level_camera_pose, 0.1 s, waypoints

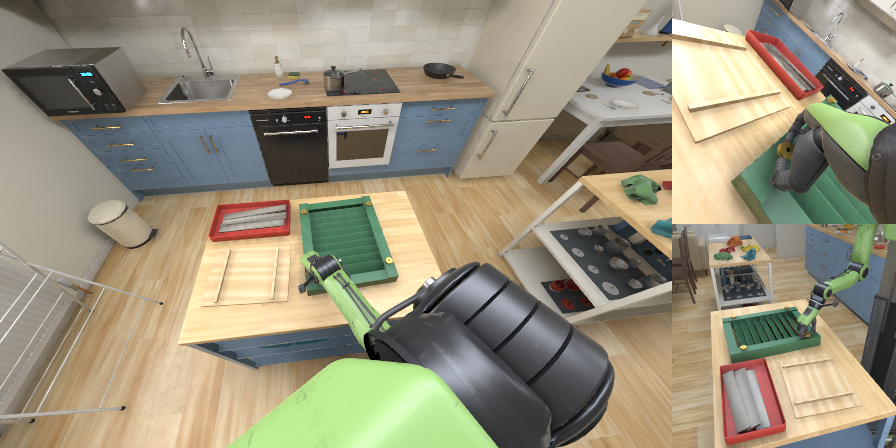R -93 766 367, 0 100 0, -52 0 85, 14, tips 18 27 106, 18 67 108, 7 45 69, -10 42 63. Base. Head -35 52. Camera 818, 0 79 62, 100 0 0
R477691342500600500448500585014t500500500i500500500m500500500r500500500 B500500500 E500500

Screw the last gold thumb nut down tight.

R477691342500600500448500585010t486502500i512496500m500500499
